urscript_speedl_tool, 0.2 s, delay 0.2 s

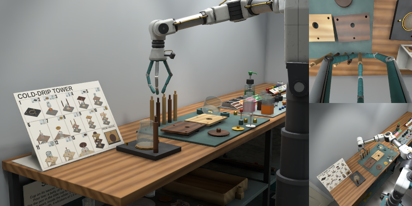R 15 324 1989, 0 100 -1, -92 -1 -39, 34, tips 0 -23 199, 20 12 199, -20 12 199. Base. Camera 518, 0 19 98, 100 0 0

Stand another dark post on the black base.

speedl(in_tool([-0.055, -0.024, 0.031, 0.01, -0.01, -0.03]), a=5)
rq_move(206)
set_thumb([0.000, 0.000, 0.000])
set_index([0.000, 0.000, 0.000])
set_middle([0.000, 0.000, 0.000])
set_base([0.000, 0.000, 0.00])
